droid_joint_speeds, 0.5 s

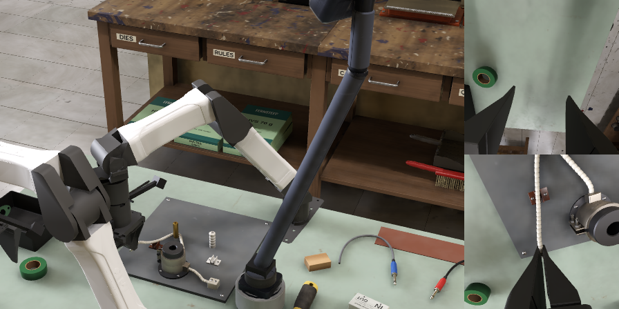R joints 58 39 67 74 89 -33, 288 30 857, -2 1 -100, -100 -3 2, 4. L joints 1 22 74 81 90 2, 399 292 937, 5 0 -100, -1 100 -1, 75. Camera -495 1006 1822, 42 -75 -51, -87 -49 0

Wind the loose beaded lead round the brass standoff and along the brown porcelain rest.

[0.02, 0.01, 0.10, -0.09, 0.00, -0.03, 1.00, 0.00, 0.00, 0.00, 0.00, 0.00, 0.00, 0.00]
